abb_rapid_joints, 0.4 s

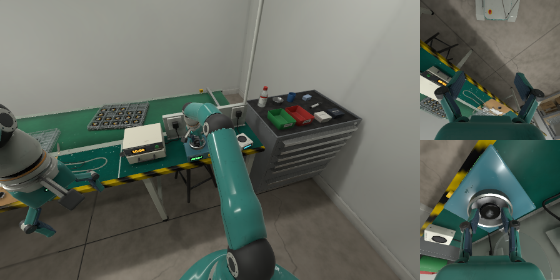R joints 39 45 59 -26 59 58, 484 -625 82, 0 -17 -99, 100 5 0, 46. L joints -45 39 61 -14 94 45, 433 -72 368, 0 0 -100, 0 100 0, 96. Torso joints 494. Camera 101 -73 725, 35 -64 -69, -88 -48 0
T_ROB_R: MoveAbsJ [39.4,44.8,58.9,-26.5,58.9,57.9], vmax, fine, tool0;
T_ROB_R: g_MoveTo 45.9;
T_ROB_L: MoveAbsJ [-44.7,38.6,61.2,-14.1,94.5,45.5], vmax, fine, tool0;
T_ROB_L: g_MoveTo 96.0;
Set_torso [493.8];

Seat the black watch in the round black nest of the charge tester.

T_ROB_R: MoveAbsJ [39.6,44.9,59.0,-26.0,58.4,57.6], vmax, fine, tool0;
